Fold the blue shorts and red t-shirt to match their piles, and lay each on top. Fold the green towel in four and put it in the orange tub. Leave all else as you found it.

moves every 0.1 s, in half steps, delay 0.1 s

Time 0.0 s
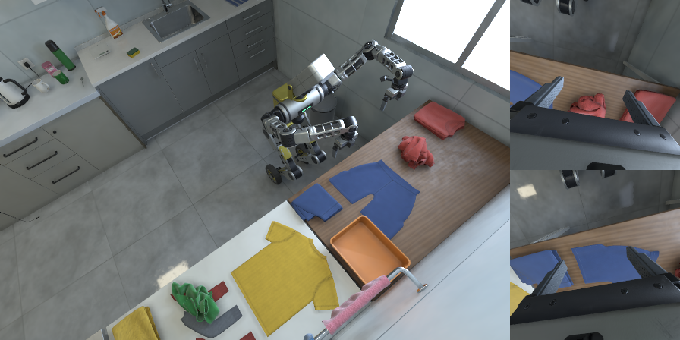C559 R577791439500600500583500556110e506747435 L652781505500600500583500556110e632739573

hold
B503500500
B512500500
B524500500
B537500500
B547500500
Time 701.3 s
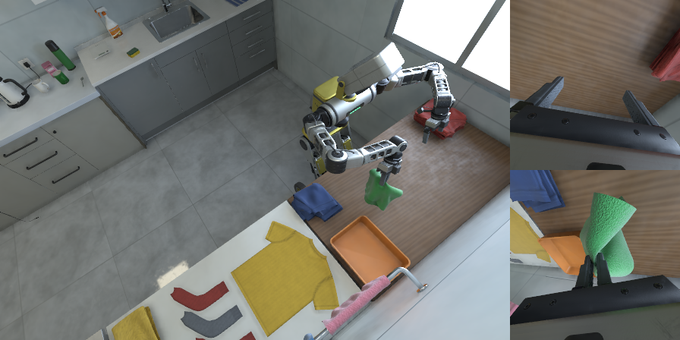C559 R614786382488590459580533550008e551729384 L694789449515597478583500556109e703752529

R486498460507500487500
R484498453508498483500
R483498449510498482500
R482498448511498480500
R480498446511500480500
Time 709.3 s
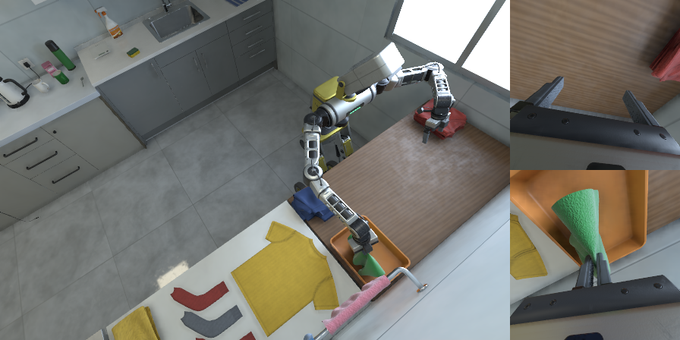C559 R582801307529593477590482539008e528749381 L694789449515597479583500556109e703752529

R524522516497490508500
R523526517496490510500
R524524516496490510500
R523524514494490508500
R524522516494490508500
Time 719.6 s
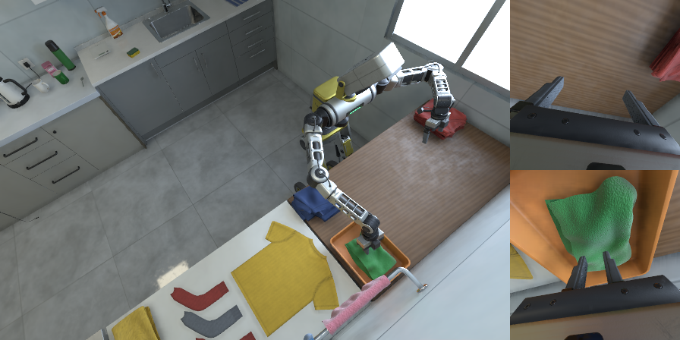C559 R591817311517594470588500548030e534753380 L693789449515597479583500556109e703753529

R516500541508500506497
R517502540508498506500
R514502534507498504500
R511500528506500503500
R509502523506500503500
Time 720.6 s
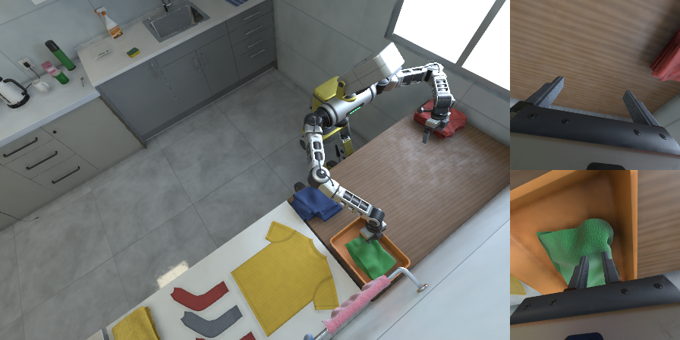C559 R597822325511597479587500549025e535754380 L693789449515597479583500556109e703753529

R500528500500500500497
R500524500500500500508
R500520500
R497518500
R497516500
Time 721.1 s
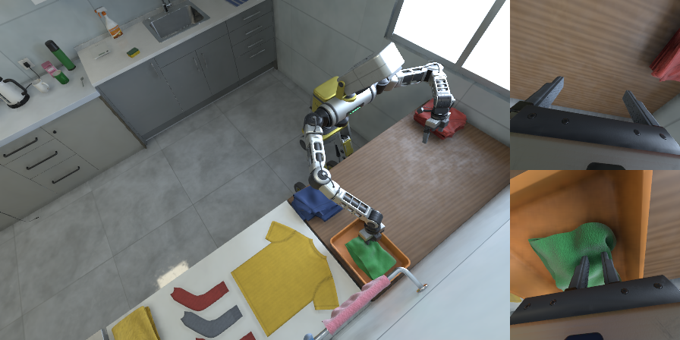C559 R597829325512597479587500549023e536757381 L694789449515597478583500556109e703753529

hold
hold
R497498500
R497486500
R497468500
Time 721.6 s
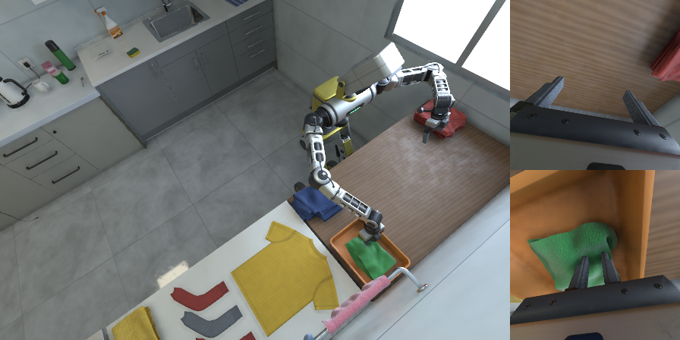C559 R597829325512597479587500549023e536757381 L694789449515597478583500556109e703753529

R499456501
R497454511
R493462521
R494478517
hold
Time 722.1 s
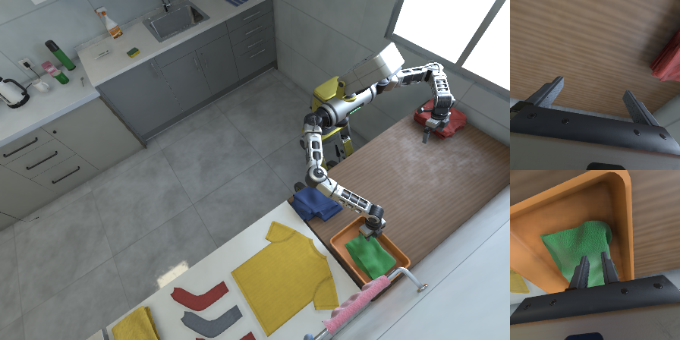C559 R596819328511597479587500549023e532752380 L693789449515597478583500556109e703753529

hold
hold
R494498520
R490498535500500497500
R489508531
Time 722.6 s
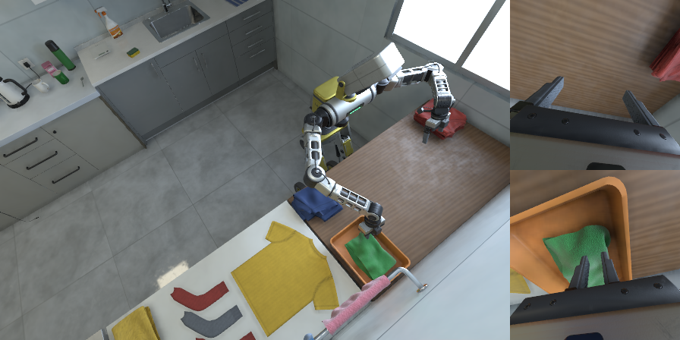C559 R595818331511597479587500549023e530751380 L694789449515597479583500556109e703753529

R492520520
R496530510
R500532503
R501530501
R500528500
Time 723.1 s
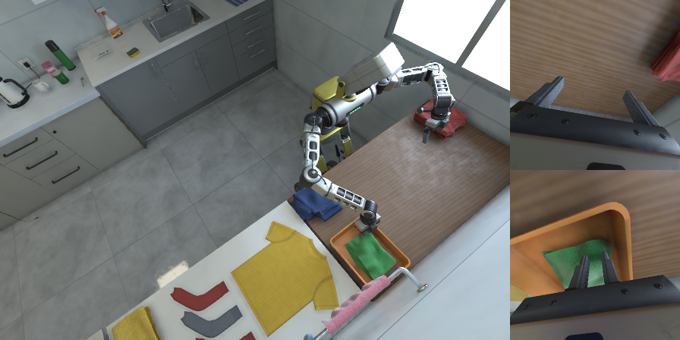C559 R593825335512597479587499549023e526753381 L693789449515597479583500556109e703753529

R500524500
R500520500
R500514500
R500512500
R500508500
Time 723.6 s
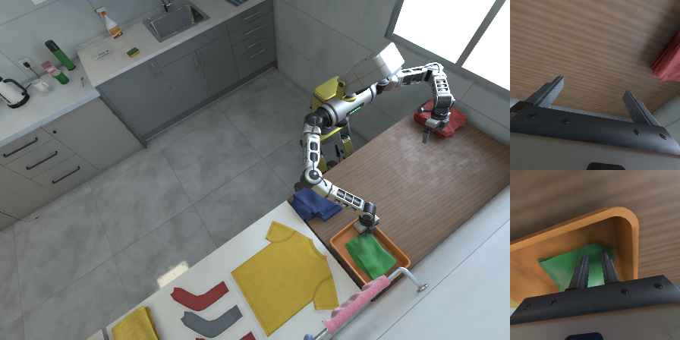C559 R593830335512597479587499549023e527756381 L693789449515597478583500556109e703753529

hold
R500492500
R500478500
R500460500e496474499
R499450499
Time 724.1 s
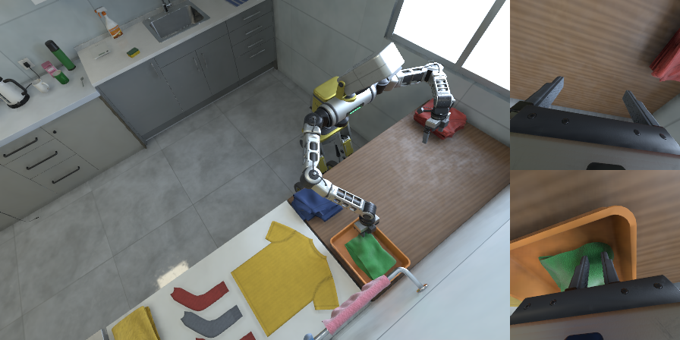C559 R594827335512597479587499549023e527755381 L694789449515597479583500556109e703753529

R496454496501500501500
R493462493
R487460490501502501500
R483454489501502501500
R484454487504500501500
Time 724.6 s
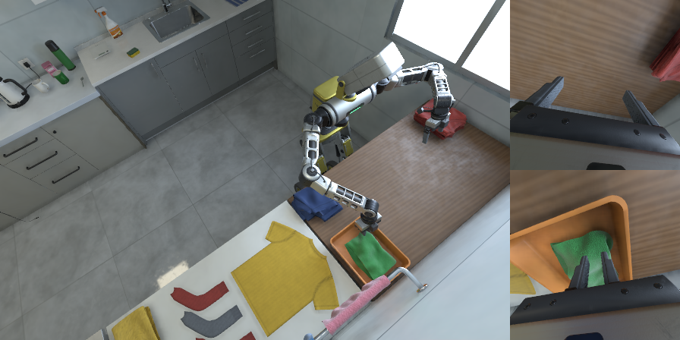C559 R592817333512597480588500548023e525749381 L694789449515597479583500556109e703752529

R487456487
R487464490
R489470492501500501500
R496484496
hold
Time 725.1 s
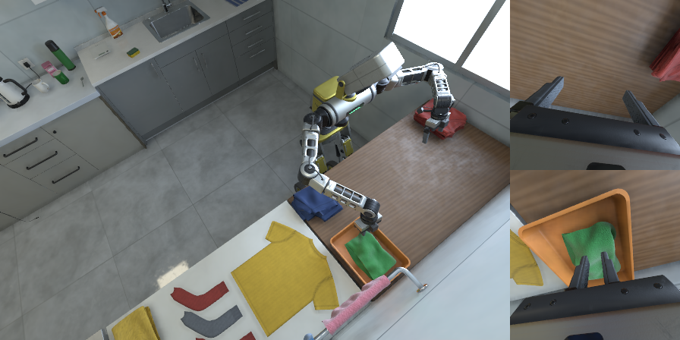C559 R588806330511598482588499548023e523745382 L693789449515597478583500556109e703752529

R500500500
hold
R499500501500500500507
R499498513
R497496525499502499515
R496496538497504500500
R497496545499504501510
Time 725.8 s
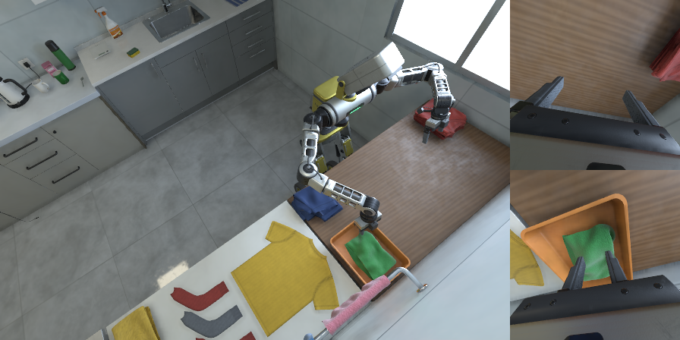C559 R588805333511598482588499548038e521745382 L694789449515597479583500556109e703752529

R496496550500504500500
R494496554499504499511
R493494555499504499500
R494494557500504500509
R496494555500504500500
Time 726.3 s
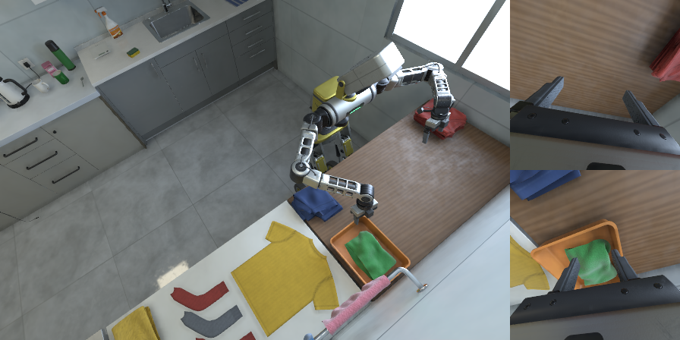C559 R586803347510597479590500544059e513744384 L693789449515597479583500556109e703752529

R496494552500504500508
R494494548500504500500
R497496542499502499504
R497496534499502499500
R497498525
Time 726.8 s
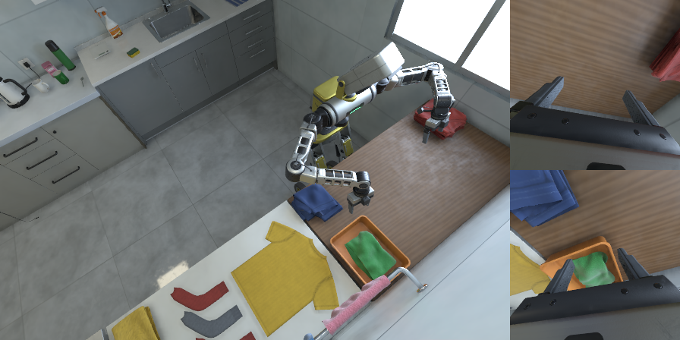C559 R585802360510597478591500541080e509743386 L694789449515597479583500556109e703752529

R499498513e501490501
Re503494500
hold
R499502501
hold
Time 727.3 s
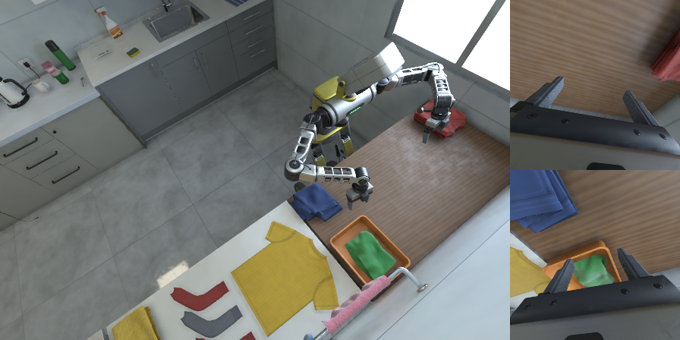C559 R585801364510597478591500541080e508743386 L694789449515597478583500556109e703752529

R500502500500502500496
R503502494500506500500
R504502490501512499492
R504504487501516496500
R503504486503520494493
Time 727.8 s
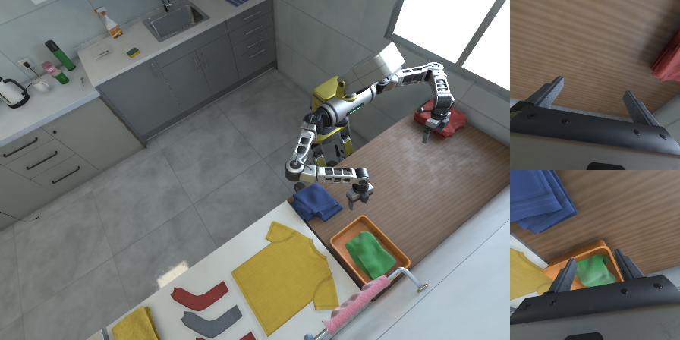C559 R585802363510597477593500538070e509743386 L693789449515597479583500556109e703752529

R503504483503522494500
R504506482503522494492
R506506480503524494500
R506506480504526493492
R506506477503526492500
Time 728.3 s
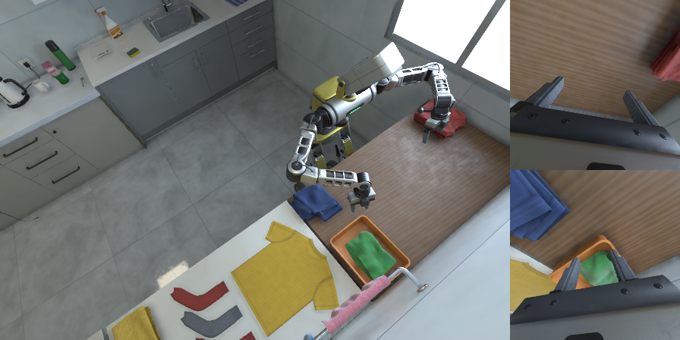C559 R586803358510597478598494516055e510744385 L693789449515597479583500556109e703752529

R506506477503526492492
R504506479503528494500
R506506480503530494494
R507508479504528493500
R507508479503528492496e508500497
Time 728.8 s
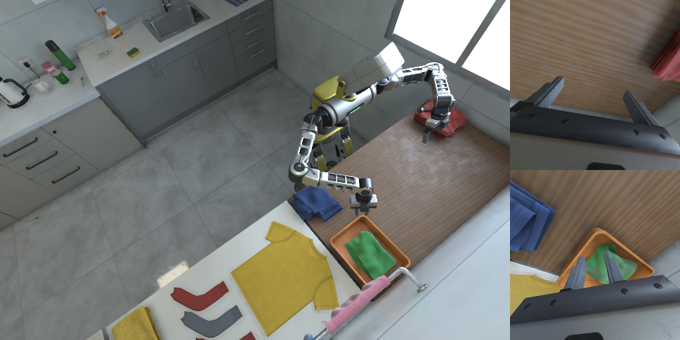C559 R587805353511597479599488493033e513745384 L693789449515597479583500556109e703752529

R504508479501528493500e508500497
R504508482503528494500e511498497
R504510484503528494500e513504496
R504508484503526494500e513504496
R503508486503526494500
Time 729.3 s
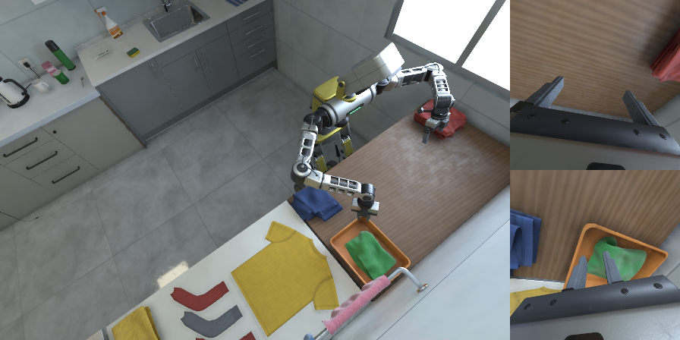C559 R589807347511597479593482467029e516746383 L693789449515597478583500556109e703753529

R504512487504528496500
R506512486504530496500
R506514486504532493500
R504514487504534493500
R503516489504534496500
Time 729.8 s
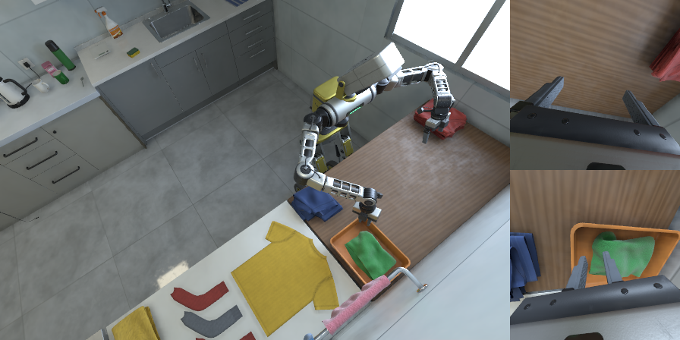C559 R590810343510597479577479440029e519747382 L694789449515597479583500556109e703753529

R506516489504534496500
R504518487503532494500
R503518489503530494500
R503518492504526496500
R504518493503522497500
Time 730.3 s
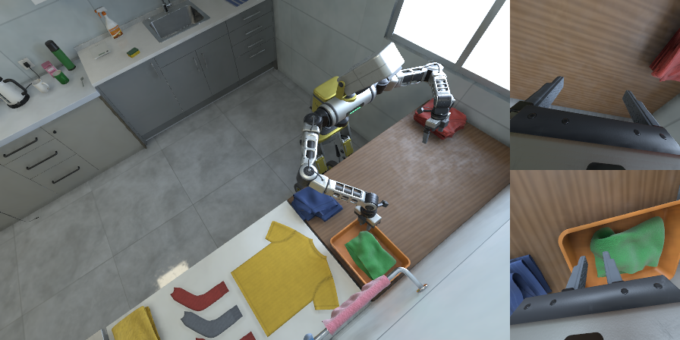C559 R591815340509598480556479420029e522750382 L694789449515597479583500556109e703753529

R504520493503520497500
R501518493501514499500
R501518496500508497500
R500520497
R500520497500502500500
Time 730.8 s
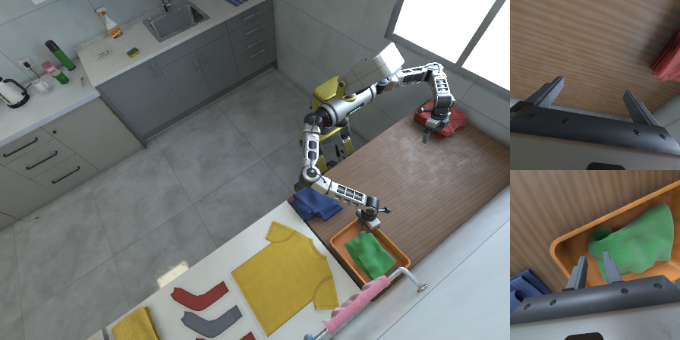C559 R592820338508598481540479411029e525752381 L694789449515597479583500556109e703753529

R500520497
R500522497
R500524497
R501526499
R501524499
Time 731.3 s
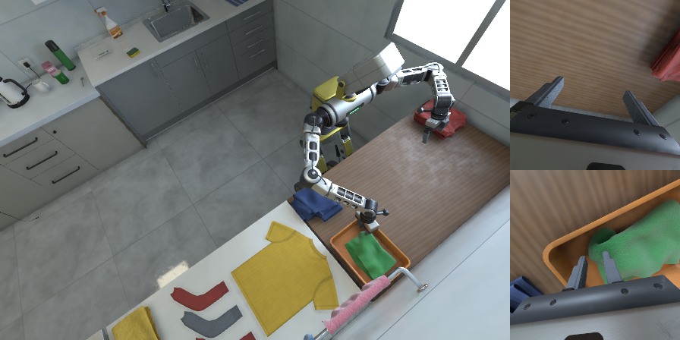C559 R592826337508598481539480410029e526755381 L693789449515597479583500556109e703753529

R500522500
R500520500
R500518500
R500516500
R500514500
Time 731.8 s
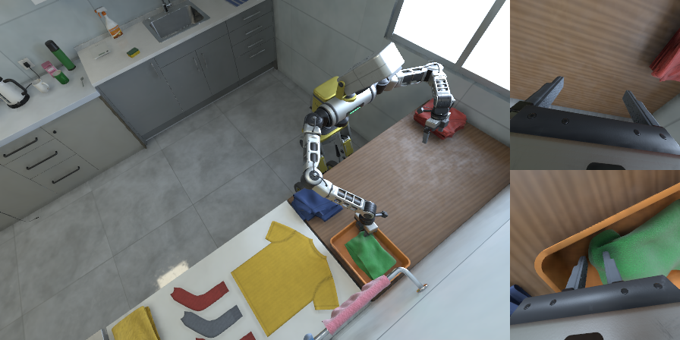C559 R592832337508598481539479410029e527757381 L693789449515597478583500556109e703753529

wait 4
R499506499
hold
R500506500
R500506500501500501495
hold
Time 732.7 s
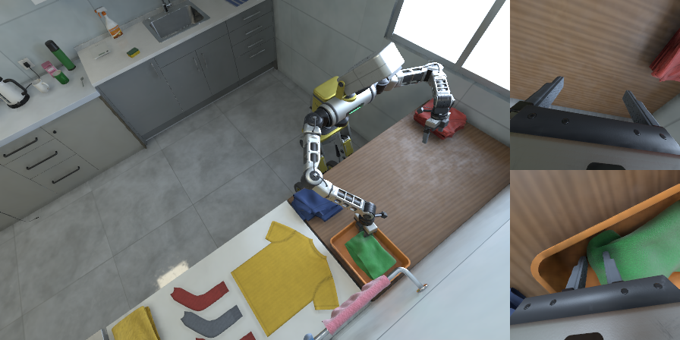C559 R593833337508598481539479410029e528758381 L693789449515597478583500556109e703753529

R500506500
hold
R499508501
hold
hold
hold
R499506501
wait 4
R500508500
hold
R499506501
hold
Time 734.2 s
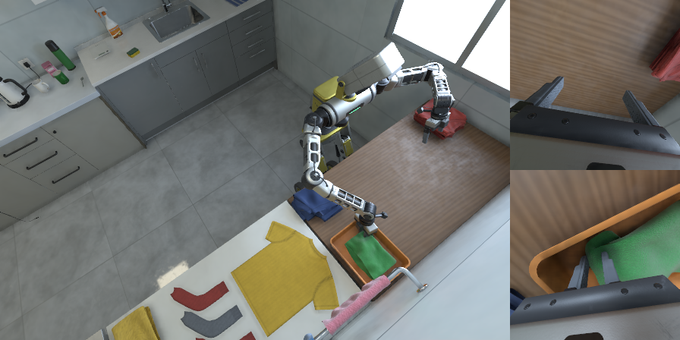C559 R593833337508598480539479410024e528758381 L693789449515597478583500556109e703753529

hold
hold
hold
R499508501
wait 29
R500508500501500501493
hold
hold
R499506501
R499508501503500500497
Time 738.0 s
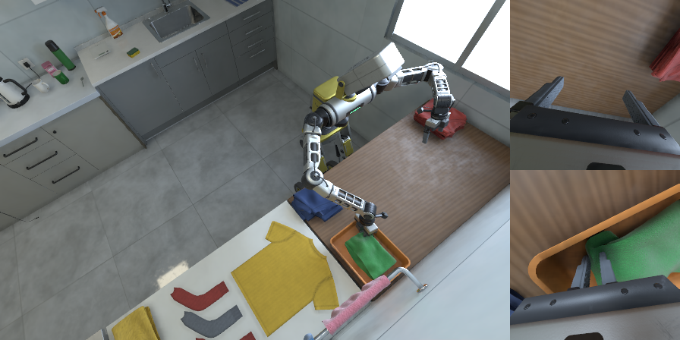C559 R593833336508598480539478411018e528758381 L693789449515597478583500556109e703753529

hold
R499508501
hold
R499508501501500501495
hold
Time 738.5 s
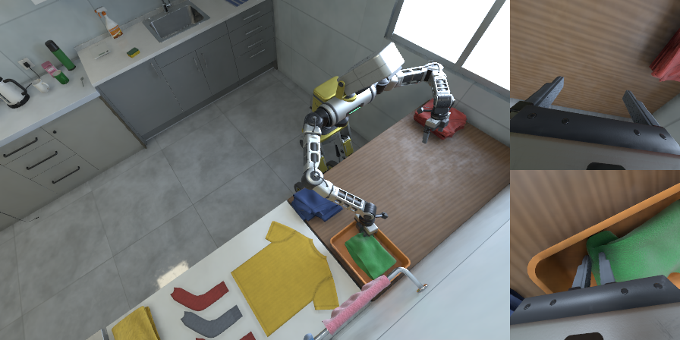C559 R593833336508598480539479410012e528758381 L693789449515597478583500556109e703753529

R500508500
hold
R499508501501500501496
R499508499
hold
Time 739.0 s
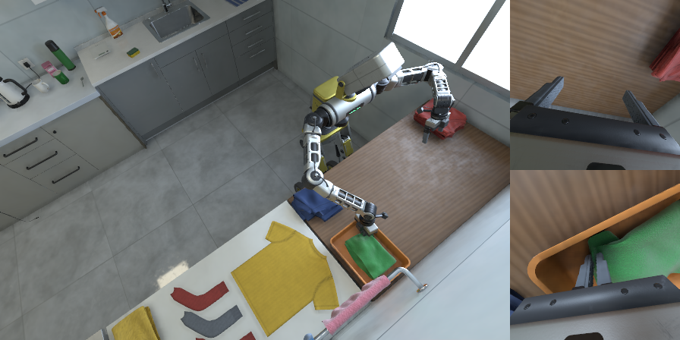C559 R593833336508598480539479411008e529758381 L693789449515597478583500556109e703753529

hold
R499508499503500500497
R499508499503500500504
R499506499500500500490
hold
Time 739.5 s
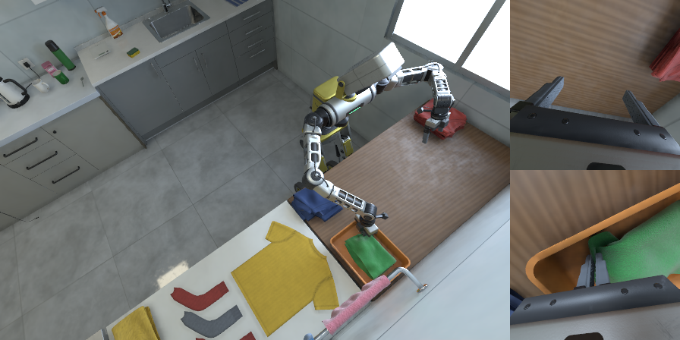C559 R593833336508598481539479410005e529758381 L693789449515597478583500556109e703753529

R500508497
hold
hold
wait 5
R499500499
R499494499
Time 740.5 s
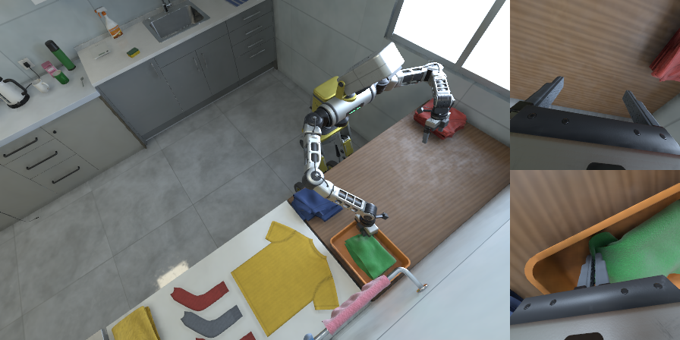C559 R593833336508598481539479410004e529758381 L693789449515597478583500556109e703753529

R499488499
R500482500
R500478500
R501476499
R501476499501498501500
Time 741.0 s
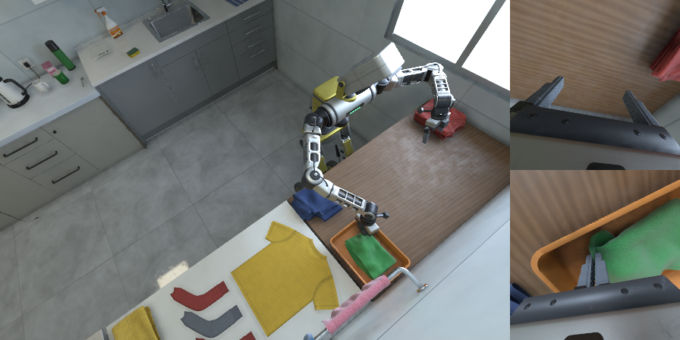C559 R593829336508598481539479410004e528757381 L694789449515597479583500556109e703753529

R501476501
R501478501499498499500
R500478500494498497500
R500476497493498496500
R501476499492498494500
